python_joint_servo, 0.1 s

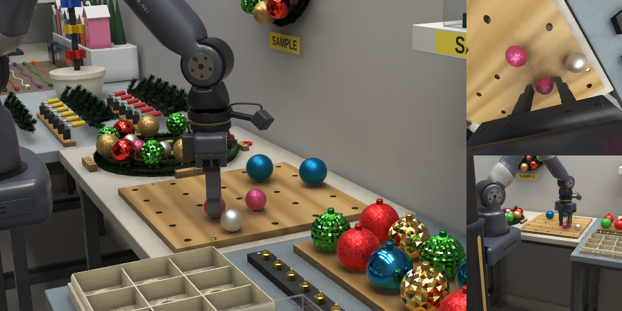R joints 37 42 98 0 40 -14, 392 -247 27, 0 0 -100, -40 -92 0, 47. Torso joints 474. Base. Camera -32 -1342 423, 37 89 -26, 92 -40 -4
arm.servo_j([0.640, 0.733, 1.712, 0.004, 0.698, -0.236])
arm.gripper.move(0.047)
torso.move(0.474)
base.move(0.000, 0.000, 0.000)

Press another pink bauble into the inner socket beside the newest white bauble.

arm.servo_j([0.640, 0.740, 1.712, 0.004, 0.690, -0.236])
